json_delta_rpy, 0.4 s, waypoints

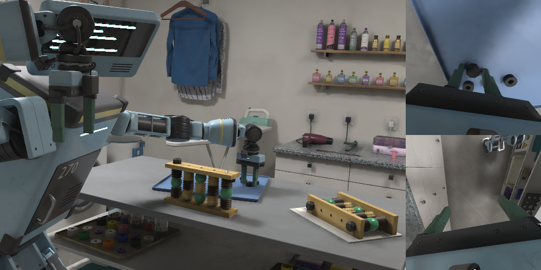R 308 -379 1193, 0 0 -100, 0 100 0, 110. L 550 641 860, 0 -1 -100, -90 44 -1, 42. Base. Camera 754 -1200 1338, -21 96 -15, 97 22 4

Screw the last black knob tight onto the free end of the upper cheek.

{"right": {"position": {"x": -0.2, "y": 0.1, "z": 0.1}}, "left": {"position": {"x": 0.0, "y": -0.1, "z": 0.1}, "rotation": {"roll": 0.0, "pitch": -0.1, "yaw": 0.0}, "grip": 0.13}, "base": {"forward": 0.2, "left": -0.1, "turn_left": 0.0}}
